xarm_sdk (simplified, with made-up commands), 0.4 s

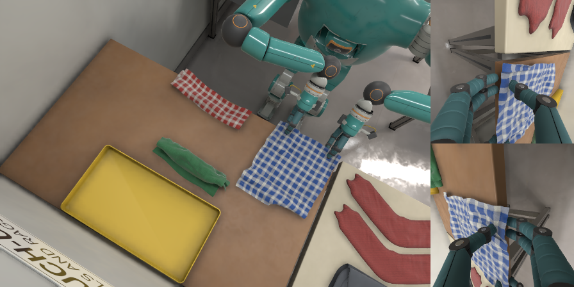R 513 -8 804, 64 0 -77, -77 2 -64, 12, tips 0 -16 146, 12 13 147, -12 13 147. L 514 154 803, 65 0 -76, 76 -2 65, 16, tips 0 18 146, 12 -15 146, -12 -14 147. Base. Camera 974 -109 1669, -31 -10 -95, -49 87 7
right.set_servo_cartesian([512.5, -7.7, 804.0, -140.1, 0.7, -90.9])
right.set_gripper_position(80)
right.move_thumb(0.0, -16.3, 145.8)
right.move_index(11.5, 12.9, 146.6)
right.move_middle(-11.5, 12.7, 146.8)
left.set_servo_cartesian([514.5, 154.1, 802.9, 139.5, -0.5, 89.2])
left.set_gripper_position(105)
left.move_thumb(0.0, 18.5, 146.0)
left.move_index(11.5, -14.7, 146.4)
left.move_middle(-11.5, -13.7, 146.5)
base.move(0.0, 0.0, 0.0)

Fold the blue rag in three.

right.set_servo_cartesian([510.4, -7.3, 804.4, -140.2, 0.6, -90.9])
right.set_gripper_position(0)
right.move_thumb(0.0, -9.6, 145.3)
right.move_index(11.5, 5.7, 146.6)
right.move_middle(-11.5, 4.4, 146.9)
left.set_servo_cartesian([511.1, 154.1, 804.2, 139.6, -0.5, 89.2])
left.set_gripper_position(2)
left.move_thumb(0.0, 8.9, 145.2)
left.move_index(11.5, -8.0, 146.4)
left.move_middle(-11.5, -6.2, 146.6)
